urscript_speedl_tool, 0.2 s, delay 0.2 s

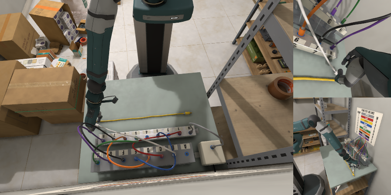R -274 784 234, -7 100 -1, -40 -4 -92, 9, tips 18 30 106, 18 64 108, 6 44 75. Base. Camera 827, -3 90 44, 100 3 0

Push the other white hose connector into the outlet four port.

speedl(in_tool([0.005, -0.001, 0.040, 0.00, -0.04, -0.03]), a=5)
rq_move(232)
set_thumb([0.000, 0.000, 0.000])
set_index([0.000, 0.000, 0.000])
set_middle([0.000, 0.000, 0.000])
set_base([0.000, 0.000, 0.00])
